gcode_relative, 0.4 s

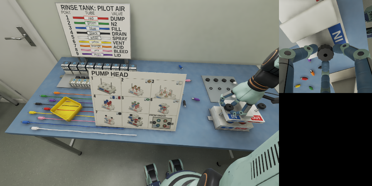R 247 -265 138, 1 0 -100, -38 93 0, 36, tips 0 -26 146, 22 13 146, -23 13 146. Base. Head -10 53. Camera 48 197 610, 59 -11 -80, -17 -98 0

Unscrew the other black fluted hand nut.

G91 G1 X0.0 Y0.0 Z0.0 A0.0 B0.0 C-23.7 S39.4
M100 (thumb) 0.0 -2.0 1.0
M100 (index) 1.2 0.6 0.1
